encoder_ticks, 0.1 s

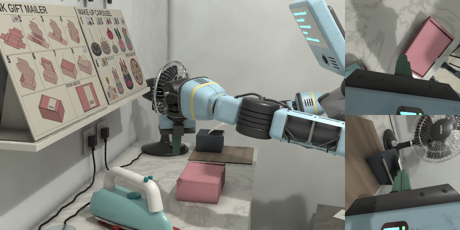R joints 124 103 -102 109 23 -7 -25, 541 -578 138, 96 0 -26, 26 0 96, 0. L joints 135 0 -93 43 107 -83 -27, 670 -18 151, 7 -24 -97, -94 -34 2, 0. Torso joints 280. Base. Camera 388 1389 558, 20 -96 -20, -98 -21 1
3461,3219,887,3290,2308,1968,1758,0,3582,2046,986,2537,3263,1109,1743,0,280,0,0,2048

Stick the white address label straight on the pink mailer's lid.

3501,3218,884,3392,2284,1857,1788,0,3583,2045,986,2534,3264,1108,1742,0,279,0,0,2048
